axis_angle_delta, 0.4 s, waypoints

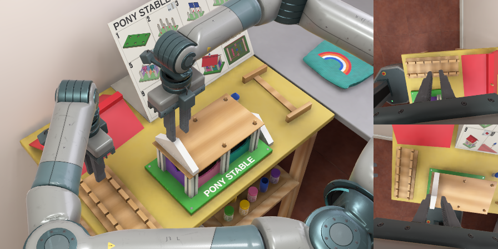R 532 148 946, 0 0 -100, -7 -100 0, 30. L 599 351 912, 0 0 -100, 100 1 0, 20. Base. Camera -26 666 1908, 45 -44 -78, -70 -71 0

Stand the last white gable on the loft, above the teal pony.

right position: -1.3 -15.6 -0.7; rotation: -0.06 0.04 -1.00 2.4; gripper: 3.3
left position: 0.0 -0.1 0.0; rotation: 0.99 0.10 0.03 0.1
base: 0.0 0.0 0.0
